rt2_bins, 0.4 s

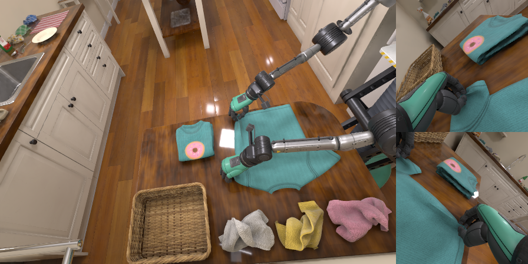R 596 -96 794, 1 -1 -100, 100 -1 1, 0, tips 16 47 119, 22 60 125, 4 59 124, -12 58 122, -28 60 109. L 676 164 795, 1 0 -100, -100 1 -1, 0, tips 17 -45 120, 20 -59 124, 4 -57 123, -12 -58 122, -28 -60 109. Base. Camera 681 465 1556, 13 -56 -82, -98 7 -20

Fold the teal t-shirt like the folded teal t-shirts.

0 126 128 128 128 128 128 255 129 135 125 128 123 126 129 125 127 128 126 128 128 126 128 126 128 128 128 128 128 255 129 123 125 128 132 127 128 130 127 128 130 128 128 129 128 128 128 128
